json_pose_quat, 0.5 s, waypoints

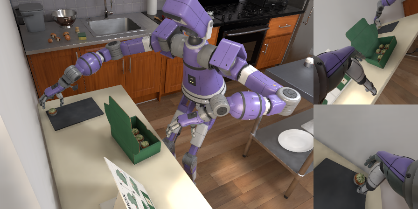R 646 -503 918, 13 -14 -98, 91 -39 18, 76, tips 15 1 124, 24 92 125, 7 92 125, -10 40 66. L 417 202 1016, 11 -13 -99, -66 73 -17, 96, tips 15 12 123, 21 -104 125, 4 -106 126, -13 -106 122. Base. Camera 1111 615 1772, -62 -50 -60, -66 75 5
{"right": {"position": [0.646, -0.503, 0.918], "rotation": [0.095, 0.832, 0.546, 0.017], "gripper": 0.076, "thumb": [0.015, 0.001, 0.124], "index": [0.024, 0.092, 0.125], "middle": [0.007, 0.092, 0.125], "ring": [-0.010, 0.040, 0.066]}, "left": {"position": [0.417, 0.202, 1.016], "rotation": [0.029, -0.357, 0.930, -0.081], "gripper": 0.096, "thumb": [0.015, 0.012, 0.123], "index": [0.021, -0.104, 0.125], "middle": [0.004, -0.106, 0.126], "ring": [-0.013, -0.106, 0.122]}, "base": [0.000, 0.000, 0.000]}

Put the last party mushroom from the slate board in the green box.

{"right": {"position": [0.649, -0.510, 0.885], "gripper": 0.051, "thumb": [0.015, 0.014, 0.124], "index": [0.024, 0.079, 0.125], "middle": [0.007, 0.079, 0.125]}, "left": {"index": [0.021, -0.106, 0.124], "ring": [-0.013, -0.107, 0.122]}}
